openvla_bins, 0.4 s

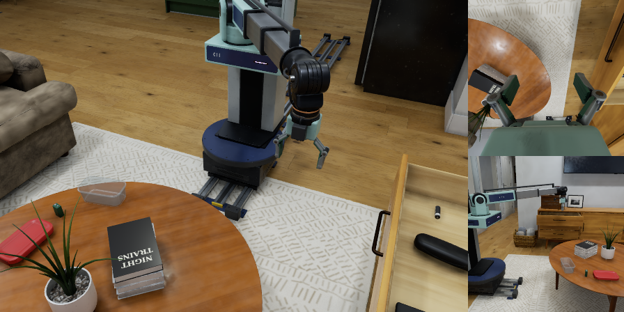R 165 13 962, -1 81 59, 91 25 -34, 96. Camera 1333, 1 -81 -59

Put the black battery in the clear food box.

172 133 137 134 129 126 228
